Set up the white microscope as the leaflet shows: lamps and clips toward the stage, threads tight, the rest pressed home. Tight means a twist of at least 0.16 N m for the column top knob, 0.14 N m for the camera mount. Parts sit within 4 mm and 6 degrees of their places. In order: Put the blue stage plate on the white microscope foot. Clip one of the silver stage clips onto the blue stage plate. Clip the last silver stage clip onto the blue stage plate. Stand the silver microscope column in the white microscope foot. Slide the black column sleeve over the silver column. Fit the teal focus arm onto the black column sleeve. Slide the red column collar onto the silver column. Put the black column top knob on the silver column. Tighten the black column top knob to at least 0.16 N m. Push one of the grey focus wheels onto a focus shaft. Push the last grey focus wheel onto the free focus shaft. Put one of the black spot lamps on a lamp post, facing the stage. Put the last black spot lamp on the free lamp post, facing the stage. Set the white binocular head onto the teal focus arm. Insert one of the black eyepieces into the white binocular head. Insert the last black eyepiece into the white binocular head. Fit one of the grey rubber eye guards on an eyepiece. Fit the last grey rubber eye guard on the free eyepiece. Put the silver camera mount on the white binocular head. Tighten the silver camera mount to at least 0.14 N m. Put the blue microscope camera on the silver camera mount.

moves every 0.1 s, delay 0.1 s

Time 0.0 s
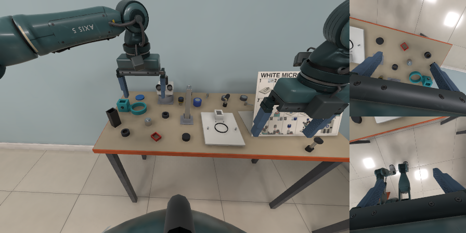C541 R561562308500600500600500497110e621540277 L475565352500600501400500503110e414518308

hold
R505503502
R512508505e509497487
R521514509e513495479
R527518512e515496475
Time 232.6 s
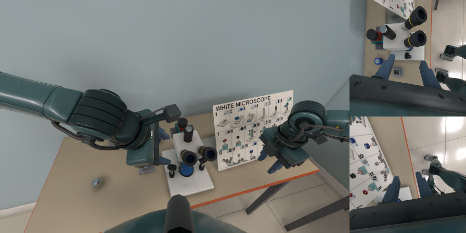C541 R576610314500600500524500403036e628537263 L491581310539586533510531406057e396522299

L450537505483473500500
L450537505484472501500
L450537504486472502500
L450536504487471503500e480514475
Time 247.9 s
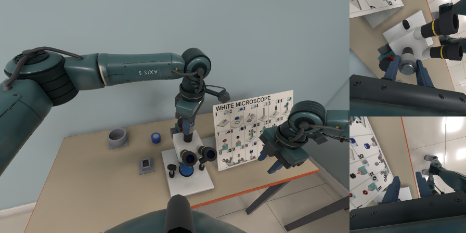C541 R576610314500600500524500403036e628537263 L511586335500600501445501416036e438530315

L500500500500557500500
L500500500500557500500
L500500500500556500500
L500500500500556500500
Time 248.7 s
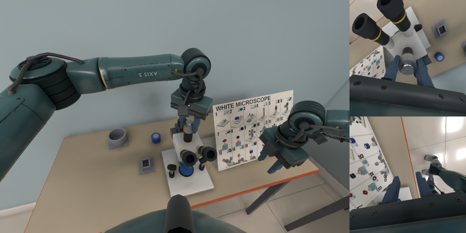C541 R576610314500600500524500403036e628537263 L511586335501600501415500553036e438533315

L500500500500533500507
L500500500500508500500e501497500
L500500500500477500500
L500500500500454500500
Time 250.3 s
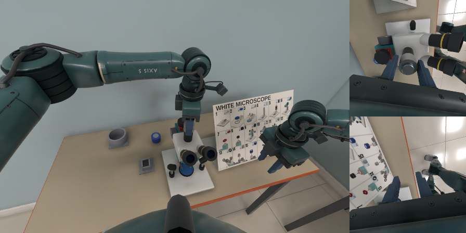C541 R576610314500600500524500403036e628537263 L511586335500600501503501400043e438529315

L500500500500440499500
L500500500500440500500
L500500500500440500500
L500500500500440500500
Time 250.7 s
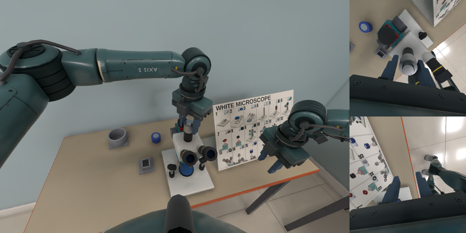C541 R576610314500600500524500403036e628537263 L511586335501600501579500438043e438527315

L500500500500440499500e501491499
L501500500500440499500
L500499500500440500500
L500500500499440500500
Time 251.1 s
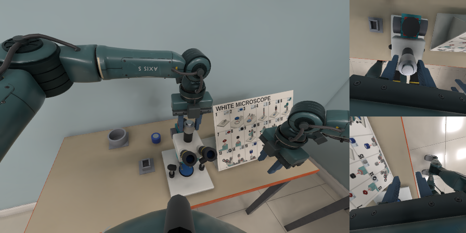C541 R576610314500600500524500403036e628537263 L511586335501600501598499522043e438525314

L500500500500440499500
L500500500500440499500
L500499500500441499500
L500500500500443500500
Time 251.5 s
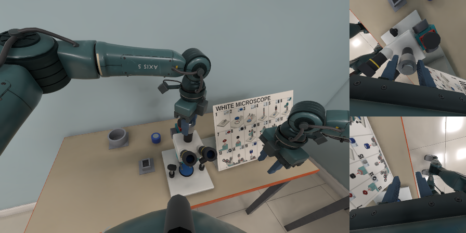C541 R576610314500600500524500403036e628537263 L511586335501600501545499589043e439522314

L500500500499458500500
L500500499499474500500e504488497
L501500498500482500500e514460487
L501500499500483500500e526441477
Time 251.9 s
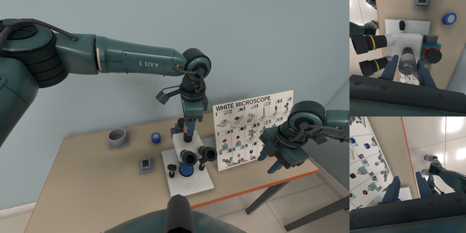C541 R576610314500600500524500403036e628537263 L511586335501600500491500600043e440519313

L500498501500483500500e531445472
L499498502500483499500e531459474
L499499501500484499500e527472477
L500499501500490500500
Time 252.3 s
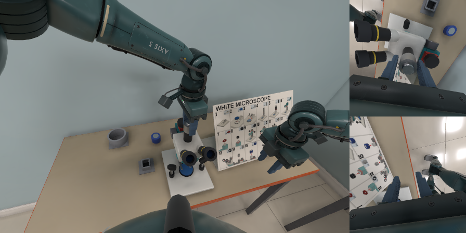C541 R576610314500600500524500403036e628537263 L511586335501600501467499594043e452497303

hold
hold
L500501500500500500488
L500500499
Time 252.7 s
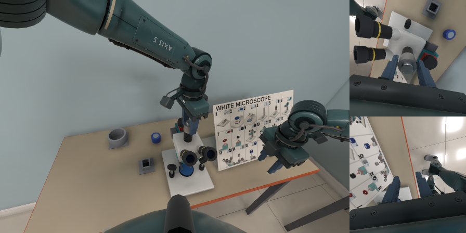C541 R576610314500600500524500403036e628537263 L511586335501600501461500592042e456494299

L500500499500501500500
hold
L499500500500505500500
L499500500500524500494
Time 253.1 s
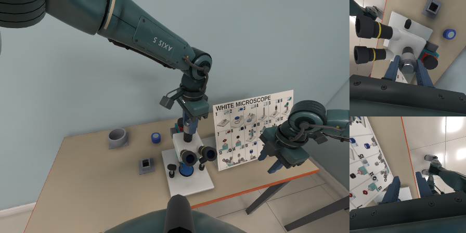C541 R576610314500600500524500403036e628537263 L511586335501600501462499593035e456494300

L500500500500546500500
L499500500500557501500
L499500500500559500500
L499501501501559500500
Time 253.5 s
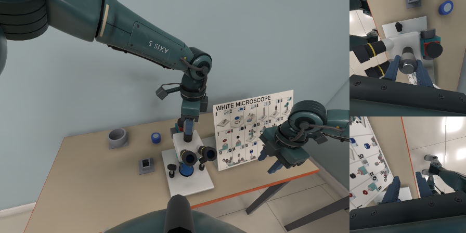C541 R576610314500600500524500403036e628537263 L511586335501600501528499596035e452497303

L500501501501559500500
L500501501501559501500
L500501501500559500500
L500501501500559500500e492511506
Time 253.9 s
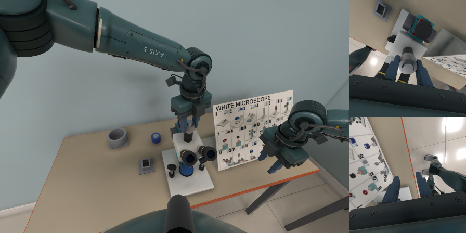C541 R576610314500600500524500403036e628537263 L511586335500600501586499550035e447503307

L500501501501560500500
L500501501501560500500
L500501501500560500500
L500501501500559500500
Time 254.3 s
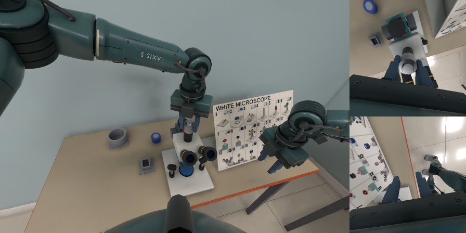C541 R576610314500600500524500403036e628537263 L511586335500600501594500466035e444509310

L500501501500559500500
L501501501500560500500e496509503
L501501501500559500500
L501501501500560500500
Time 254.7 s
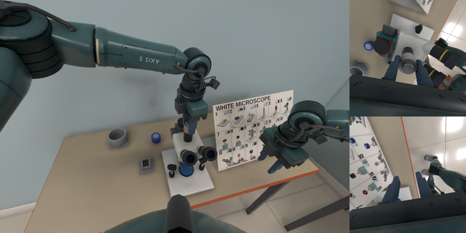C541 R576610314500600500524500403036e628537263 L511586335500600501534501406035e441514312

L501501500500560500500
L501501500500560500500
L501501500500559500500
L501501500500559500500e498508502
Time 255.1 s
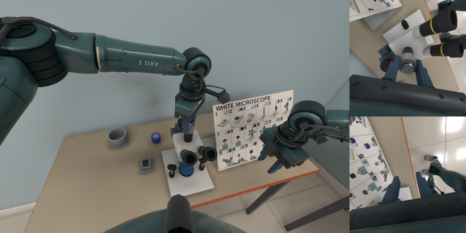C541 R576610314500600500524500403036e628537263 L511586335500600501440501420035e440518313

L500501500500559500500
L500501500500560500500
L500501499500560500500
L500501499500559500500e499505501
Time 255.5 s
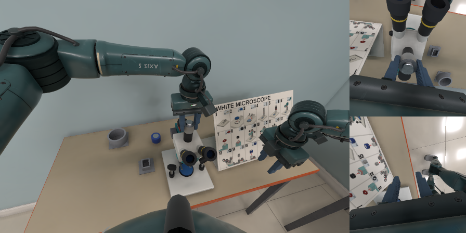C541 R576610314500600500524500403036e628537263 L511586335501600501400501495035e439522314

L500501499500560500500
L500501499500560500500
L500501500500556500514
L500501500500535500507
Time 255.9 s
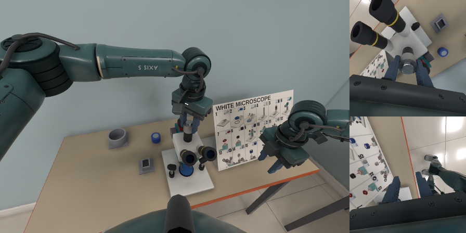C541 R576610314500600500524500403036e628537263 L511586335501600501432500573036e438524314

L500500500500509500500
L500500500500478500500
L500500500500455500500e501493499
L500500499500445500500
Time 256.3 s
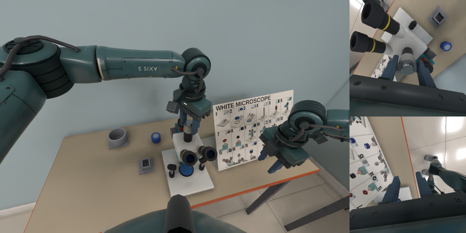C541 R576610314500600500524500403036e628537263 L511586335501600501430500572042e438525314

L500500499500442499500
L500500500500441499500
L500499501500442499500e502491498
L501500500500442499500
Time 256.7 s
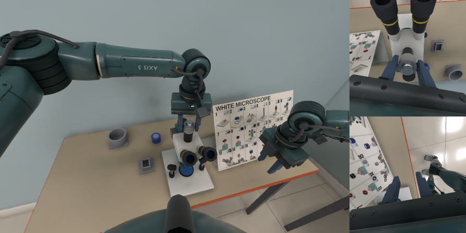C541 R576610314500600500524500403036e628537263 L511586335501600501400501505042e439523314

L500500500500442500500
L500500500499442500500
L500500500500442499500
L500500500500442499500e502489497
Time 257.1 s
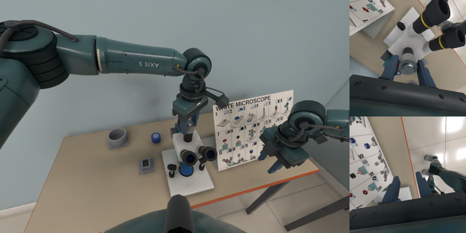C541 R576610314500600500524500403036e628537263 L511586335500600501438501421042e440519313

L499500500500442499500
L500500500500442499500
L501500500500442500500
L500500500499442500500
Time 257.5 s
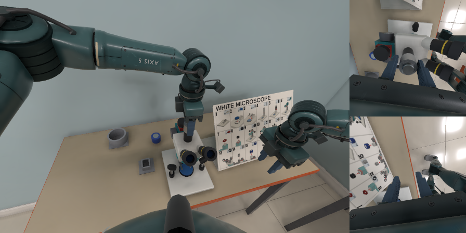C541 R576610314500600500524500403036e628537263 L511586335501600501508501400042e440515312

L500499500500442499500e504488496
L500500500500442499500
L500500500500443500500
L500500500500442500500e507487494
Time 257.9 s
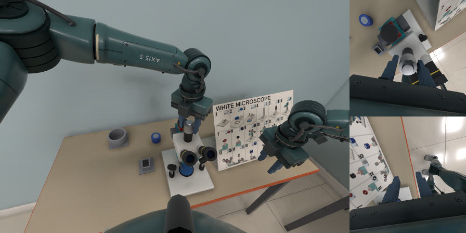C541 R576610314500600500524500403036e628537263 L511586335501600501581500441042e442511311

L500499500500442499500
L500499500500442499500
L500500500499442500500
L500500500499442500500
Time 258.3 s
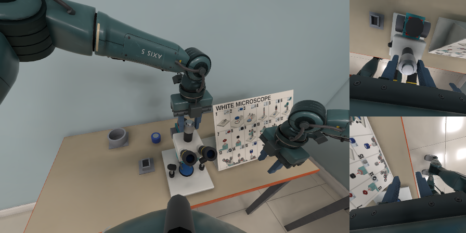C541 R576610314500600500524500403036e628537263 L511586335501600501595499533042e445505308

L500500500500446500500e510485492
L500500500500466500500
hold
L500500500500498500500
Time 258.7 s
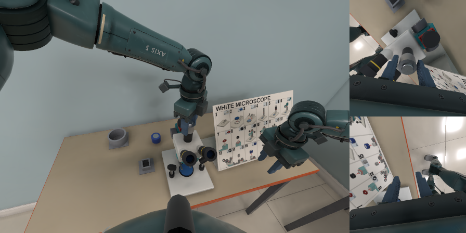C541 R576610314500600500524500403036e628537263 L511586335500600501558499582042e449501306

hold
hold
L500500500500501500489
hold
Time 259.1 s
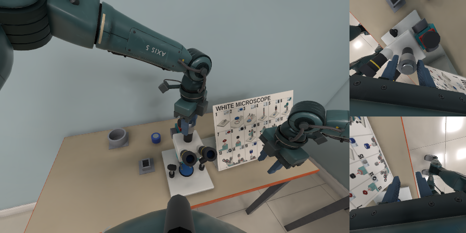C541 R576610314500600500524500403036e628537263 L511586335500600501557499582042e449501305

L500500500500501500500
L500500501500505500500
L500500501500524500500
L500500500500544500493
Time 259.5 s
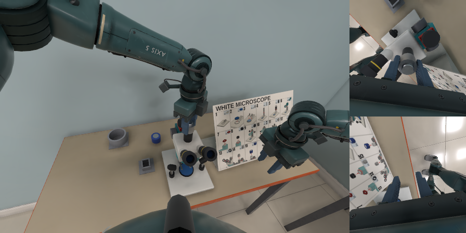C541 R576610314500600500524500403036e628537263 L511586335500600501563499577036e449501306

L500500500500554500504
L500500501500557500500
L500500501500557500500
L500500500501557500500
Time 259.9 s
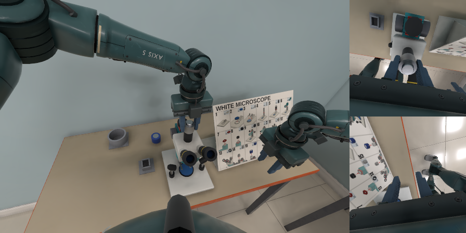C541 R576610314500600500524500403036e628537263 L511586335500600501598500520035e445506308

L500501500501558500500
L500501501500558500500e495510504
L500501501500557500500
L500501500500557500500
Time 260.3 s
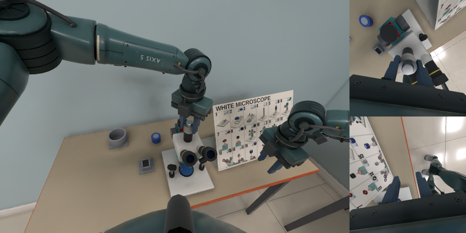C541 R576610314500600500524500403036e628537263 L511586335500600501573500431036e442511311

L500501500500558500500
L500501500500558500500
L500501500500558500500
L500501500500558500500e498507502
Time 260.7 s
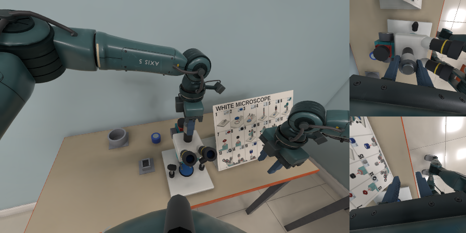C541 R576610314500600500524500403036e628537263 L511586335501600501497501400035e441516312

L500501500500558500500
L500501500500558500500
L500501500500558500500
L500500500500500500500
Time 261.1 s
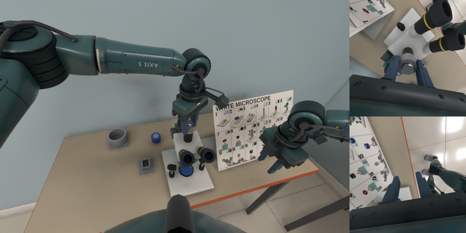C541 R576610314500600500524500403036e628537263 L511586335501600501423501436036e439519313

hold
hold
hold
L501500500
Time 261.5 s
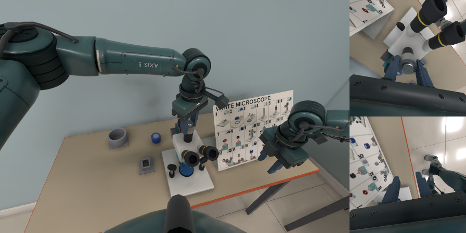C541 R576610314500600500524500403036e628537263 L511586335501600501430501429035e440520313

L501500500500500500492
L501500500500504500500
L501500500500512499500
L501500500500518500500
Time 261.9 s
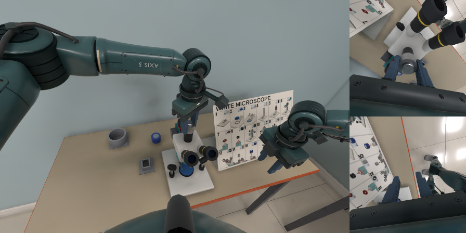C541 R576610314500600500524500403036e628537263 L511586335501600501427501432035e440520313

L500500500500519500500
L500500500500519500500
L500500500500520500500
L500500500500521500500
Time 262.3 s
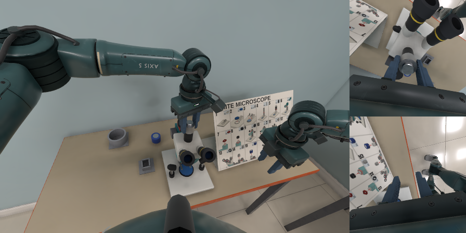C541 R576610314500600500524500403036e628537263 L511586335501600500411501454036e439521314

L500500500500520500500
L500500500500515500500
L500500499
hold
